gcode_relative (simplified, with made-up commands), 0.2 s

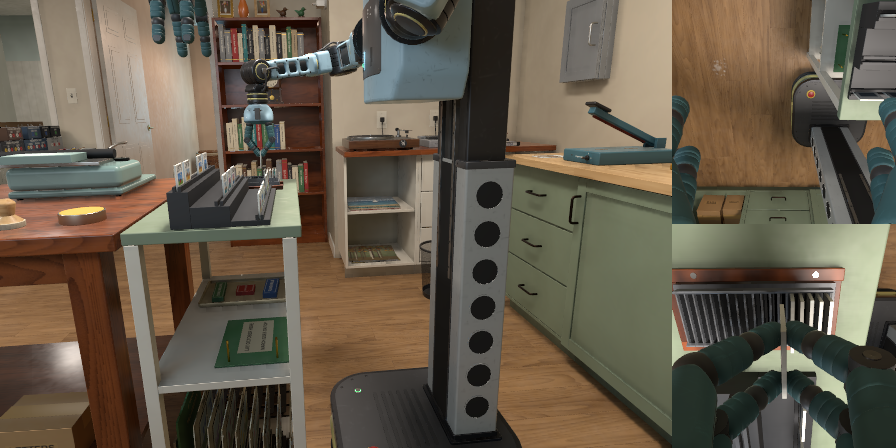R 382 -354 908, 0 0 -100, -100 0 0, 0, tips 18 -6 130, 19 6 131, -19 6 131, -19 -6 130. L 438 269 1114, 0 0 -100, 0 -100 0, 112, tips 19 66 131, 19 -66 131, -19 -66 131, -19 66 131. Base. Camera 293 964 1005, -9 -97 -24, -99 10 -2

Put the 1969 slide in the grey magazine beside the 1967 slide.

T1 G91 G1 X-0.2 Y0.3 Z-10.7 A0.3 B1.2 C-0.5 S0.0
